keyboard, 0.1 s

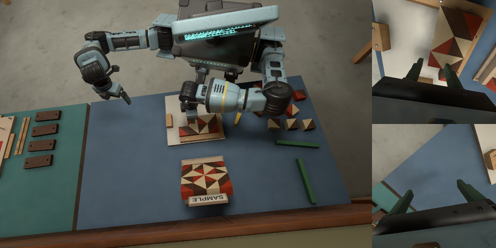R -395 766 460, 0 100 1, 96 0 -27, 110. L -47 844 396, -1 100 1, 9 1 -100, 53. Base. Camera 937, -8 92 39, 100 9 0

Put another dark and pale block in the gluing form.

B 0 -4 0.5
